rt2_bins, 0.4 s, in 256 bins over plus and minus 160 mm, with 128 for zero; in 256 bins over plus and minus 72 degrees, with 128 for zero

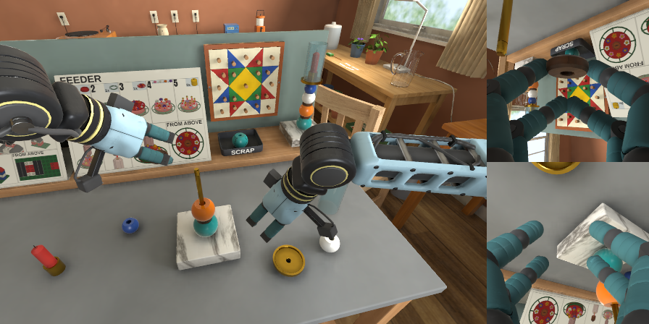R 420 -129 117, 29 21 -93, -58 81 0, 38, tips 19 -28 131, 19 26 130, -19 26 130, -19 -27 130. L 515 65 265, 57 -42 -71, 60 80 0, 29, tips 18 22 130, 19 -23 131, -19 -6 126, -19 5 126. Base. Head -11 38. Camera 138 -18 504, 77 -16 -62, -20 -98 0

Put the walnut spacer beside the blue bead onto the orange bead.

0 120 56 107 116 145 127 150 128 128 128 128 128 128 128 128 128 128 128 128 115 95 126 128 128 120 222 128 128 128 128 128 128 128 128 128 128 128 128 128 128 128 128 128
